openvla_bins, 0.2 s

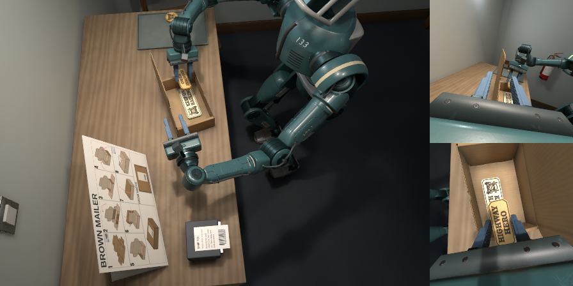R -125 -260 1338, -4 73 69, -92 24 -31, 41. L -133 -72 1097, -34 -86 39, 94 -30 14, 39. Base. Camera 2083, 0 -41 -91

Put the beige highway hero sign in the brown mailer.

138 153 119 128 133 128 77 128 128 128 128 128 128 91 128 128 128
